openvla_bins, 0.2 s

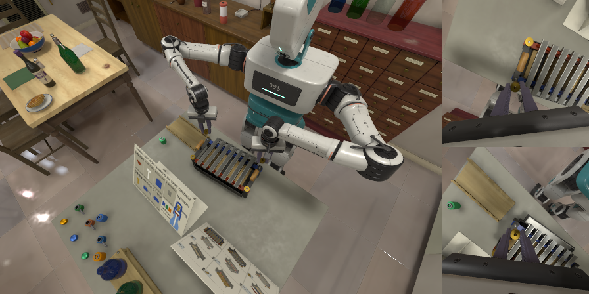R -77 -86 966, 5 51 86, 99 7 -10, 25. L 196 61 864, 5 51 86, -99 -7 9, 26. Base. Camera 986, -5 -51 -86

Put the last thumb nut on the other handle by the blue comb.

128 131 134 128 128 127 0 128 131 134 127 128 128 2 128 128 128
